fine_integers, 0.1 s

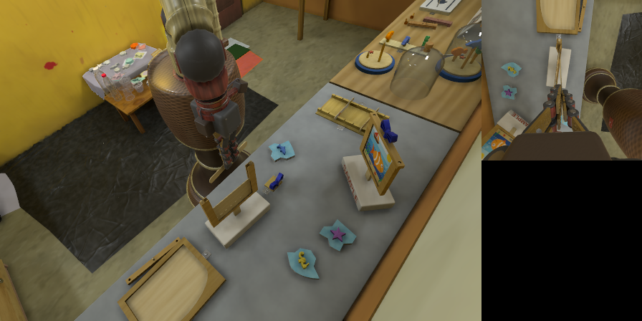R 513 -285 1069, 0 0 -100, -100 -6 0, 1. Base. Camera 853 -519 1577, -48 38 -79, 74 66 -13
51284,-28461,106949,22847,-21528,-55,102,0,0,0

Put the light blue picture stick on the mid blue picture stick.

51062,-30838,106768,21488,-22884,-81,2,-3,1,0
